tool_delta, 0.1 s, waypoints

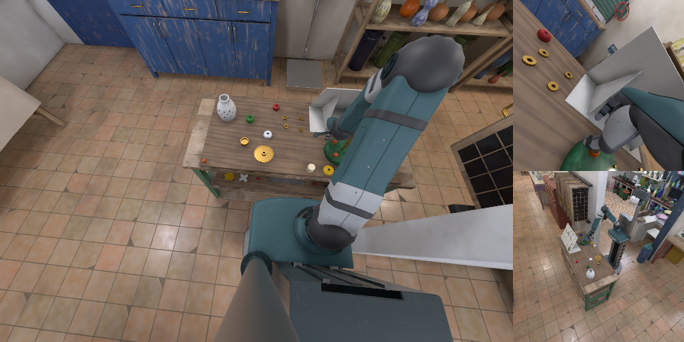R 359 721 518, 14 99 6, 22 -9 97, 21, tips 15 22 125, 16 71 125, 6 43 73. Base. Head 5 67. Camera 829, 0 92 40, 100 0 0

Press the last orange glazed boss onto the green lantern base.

R518504487502516518499t500500500i500500500m500500500 B500500500
